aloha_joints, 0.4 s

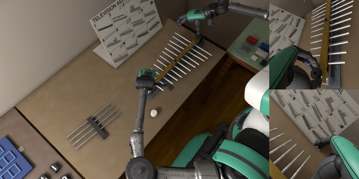R joints 105 76 -93 98 87 -49 7, 586 -350 937, 8 3 -100, 95 29 9, 96, tips 15 -12 123, 23 106 124, 6 106 125, -10 40 66, -22 39 60. L joints 90 44 -81 102 85 -54 -3, 536 40 897, 3 -3 -100, -50 86 -4, 21, tips 15 -29 124, 24 -65 125, 6 -65 125, -10 -43 56, -22 -42 51. Torso joints 196. Base. Camera 232 502 1835, 32 -37 -87, -75 -66 0
[1.573, 0.772, -1.412, 1.785, 1.477, -0.942, -0.058, 0.22, 0.015, -0.029, 0.124, 0.024, -0.065, 0.125, 0.006, -0.065, 0.125, -0.010, -0.043, 0.056, -0.022, -0.042, 0.051, 1.828, 1.327, -1.619, 1.718, 1.513, -0.863, 0.120, 1.00, 0.015, -0.012, 0.123, 0.023, 0.106, 0.124, 0.006, 0.106, 0.125, -0.010, 0.040, 0.066, -0.022, 0.039, 0.060, 0.196, 0.000, 0.000, 0.000]

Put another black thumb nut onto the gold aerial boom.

[1.571, 0.772, -1.413, 1.785, 1.478, -0.944, -0.059, 0.07, 0.016, -0.044, 0.119, 0.023, -0.057, 0.123, 0.006, -0.057, 0.122, -0.010, -0.043, 0.056, -0.022, -0.042, 0.051, 1.829, 1.325, -1.618, 1.717, 1.514, -0.865, 0.120, 1.00, 0.016, -0.012, 0.123, 0.023, 0.105, 0.124, 0.006, 0.106, 0.125, -0.010, 0.040, 0.066, -0.022, 0.039, 0.060, 0.195, 0.000, 0.000, 0.000]
